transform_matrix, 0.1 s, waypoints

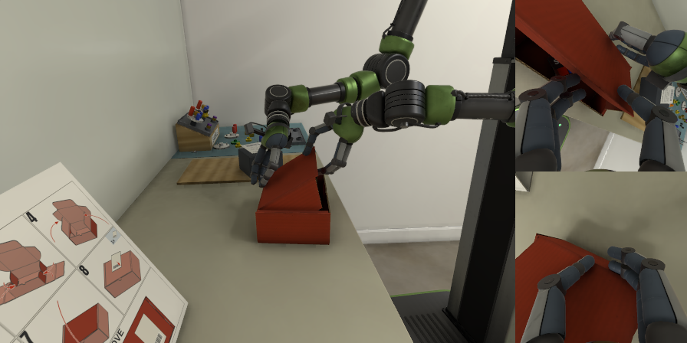R 618 7 89, 40 35 -85, 26 -93 -27, 19, tips 0 -18 145, 12 18 147, -12 18 147. L 487 35 142, 58 -24 -78, 30 -82 48, 49, tips 0 32 144, 12 -37 146, -12 -29 146. Base. Camera 680 761 399, -7 -93 -35, -99 9 -6
right matrix: 0.880 0.258 0.399 0.618 0.113 -0.929 0.352 0.007 0.461 -0.265 -0.847 0.089; gripper: 0.019; thumb: 0.000 -0.018 0.145; index: 0.012 0.018 0.147; middle: -0.012 0.018 0.147
left matrix: 0.757 0.303 0.580 0.487 0.514 -0.823 -0.241 0.035 0.404 0.481 -0.778 0.142; gripper: 0.049; thumb: 0.000 0.032 0.144; index: 0.012 -0.037 0.146; middle: -0.012 -0.029 0.146
base: 0.000 0.000 0.000

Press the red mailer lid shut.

right matrix: 0.878 0.259 0.403 0.618 0.112 -0.929 0.354 0.007 0.466 -0.265 -0.844 0.088; gripper: 0.020; middle: -0.012 0.017 0.146
left matrix: 0.768 0.312 0.560 0.480 0.508 -0.829 -0.235 0.040 0.391 0.464 -0.795 0.126; gripper: 0.047; thumb: 0.000 0.034 0.144; index: 0.012 -0.034 0.146; middle: -0.012 -0.035 0.146
